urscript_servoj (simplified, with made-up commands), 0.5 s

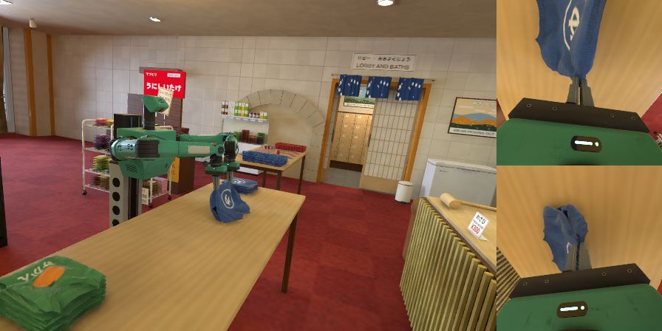R joints 102 31 -97 97 -85 86 156, 612 -110 159, 9 0 -100, -100 1 -9, 4. L joints 99 25 -93 94 93 -88 -22, 614 67 157, 9 0 -100, -100 1 -9, 4. Torso joints 547. Base. Camera 1246 -1415 593, -33 92 -20, 93 35 10
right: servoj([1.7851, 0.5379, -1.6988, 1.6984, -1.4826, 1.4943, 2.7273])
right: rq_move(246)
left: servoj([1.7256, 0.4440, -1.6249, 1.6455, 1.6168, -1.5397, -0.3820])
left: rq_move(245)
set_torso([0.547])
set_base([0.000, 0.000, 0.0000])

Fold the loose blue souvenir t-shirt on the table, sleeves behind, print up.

right: servoj([1.7429, 0.5967, -1.7346, 1.9077, -1.5929, 1.4249, 2.8886])
right: rq_move(242)
left: servoj([1.6777, 0.4987, -1.6564, 1.8539, 1.5124, -1.4813, -0.2258])
left: rq_move(255)
set_base([0.000, 0.000, 0.0002])
